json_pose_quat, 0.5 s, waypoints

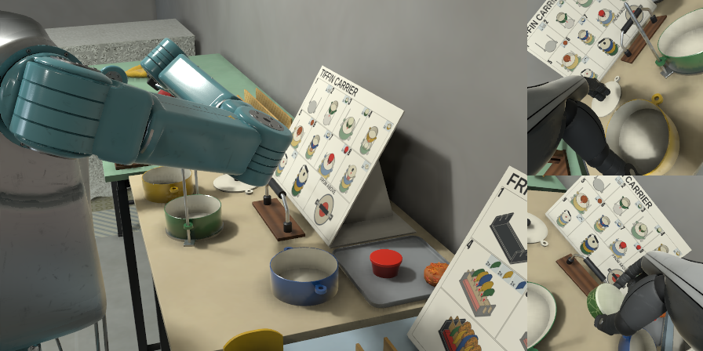R 486 39 187, 1 -1 -100, 97 -23 1, 28, tips 15 17 124, 15 74 126, 6 45 65. L 522 334 84, 0 0 -100, -77 63 0, 96, tips 15 26 115, 22 -119 115, 4 -120 117. Base. Camera -181 -893 614, 58 72 -38, 77 -64 -4
{"right": {"position": [0.486, 0.039, 0.187], "rotation": [0.005, 0.784, 0.621, 0.000], "gripper": 0.028, "thumb": [0.015, 0.017, 0.124], "index": [0.015, 0.074, 0.126], "middle": [0.006, 0.045, 0.065]}, "left": {"position": [0.522, 0.334, 0.084], "rotation": [0.002, -0.429, 0.903, -0.001], "gripper": 0.096, "thumb": [0.015, 0.026, 0.115], "index": [0.022, -0.119, 0.115], "middle": [0.004, -0.120, 0.117]}, "base": [0.000, 0.000, 0.000]}

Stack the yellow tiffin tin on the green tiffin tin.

{"right": {"position": [0.461, 0.132, 0.208], "rotation": [-0.002, 0.756, 0.654, 0.001], "gripper": 0.013, "thumb": [0.015, 0.018, 0.125], "index": [0.015, 0.072, 0.125], "middle": [0.006, 0.043, 0.069]}, "left": {"position": [0.522, 0.334, 0.085]}}
